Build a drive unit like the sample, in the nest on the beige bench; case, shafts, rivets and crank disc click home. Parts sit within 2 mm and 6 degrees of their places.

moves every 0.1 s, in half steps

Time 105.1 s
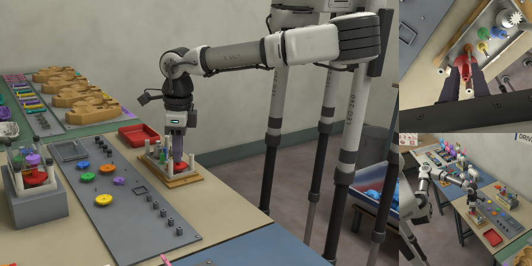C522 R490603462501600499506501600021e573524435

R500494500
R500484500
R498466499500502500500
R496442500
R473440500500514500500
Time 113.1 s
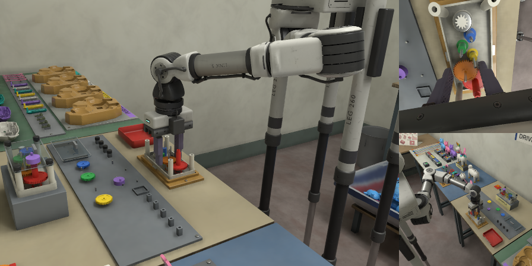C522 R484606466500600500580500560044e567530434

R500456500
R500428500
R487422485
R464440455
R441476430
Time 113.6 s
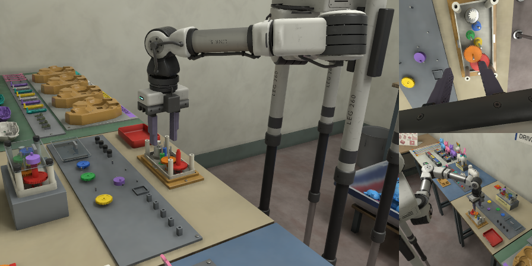C522 R480591460500600500580500560044e567523435

R427508417
R425532413
R426542412
R429548413
R432550417
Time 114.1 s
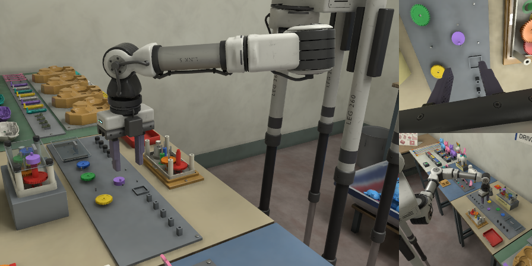C522 R463600439501600501580499560044e553529435

R438548427
R450544439
R466536456
R480530477
R491518491
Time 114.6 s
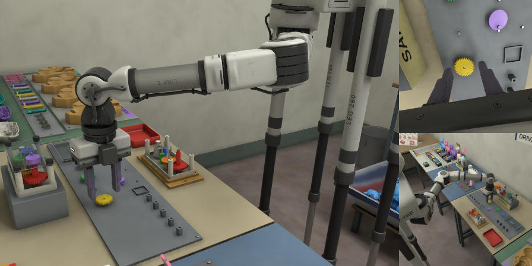C522 R454609428501600501580499560044e542537436

R497510496
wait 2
R500500500
hold
R500506500
R500512500
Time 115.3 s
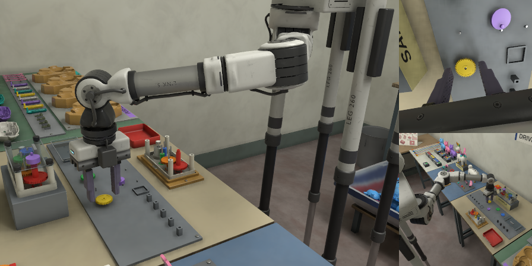C522 R453610427501600500580499560044e542537436

R500514500
R499512502
hold
R500502500
hold
hold
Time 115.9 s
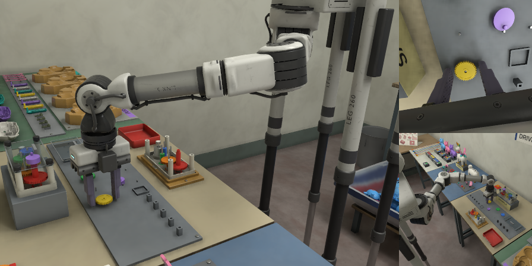C522 R453612427501600500580499560044e542539436

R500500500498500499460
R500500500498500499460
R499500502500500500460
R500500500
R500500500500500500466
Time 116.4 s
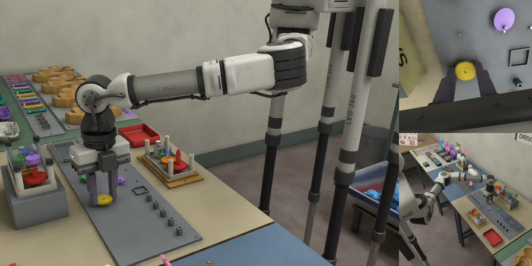C522 R453612427501600500580499560032e542538436

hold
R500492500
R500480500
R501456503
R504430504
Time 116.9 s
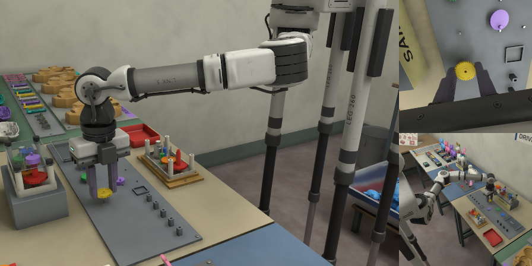C522 R453606428501600500580499560033e542536436

R520422523
R542434554
R559458583
R567474594
R572488598
